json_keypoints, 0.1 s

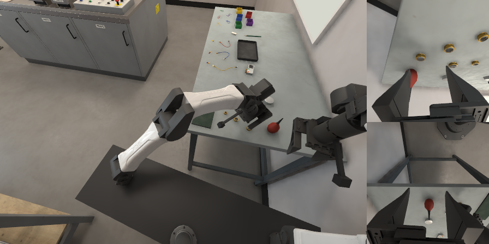R 324 -280 1015, 15 1 -99, -5 100 0, 75. L 478 -111 908, 41 -43 -80, 70 71 -2, 75. Camera 19 25 1493, 50 20 -84, 36 -93 0
{"right": {"points": [305.7, -281.5, 1133.6, 326.1, -327.4, 1014.7, 321.1, -232.7, 1015.1]}, "left": {"points": [429.2, -59.6, 1004.2, 511.8, -77.7, 906.7, 445.2, -144.9, 908.7]}}

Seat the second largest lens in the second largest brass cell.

{"right": {"points": [305.6, -281.5, 1133.7, 326.1, -327.4, 1014.9, 321.1, -232.7, 1015.3]}, "left": {"points": [426.7, -34.6, 1027.3, 509.3, -53.1, 930.1, 443.2, -120.0, 932.3]}}
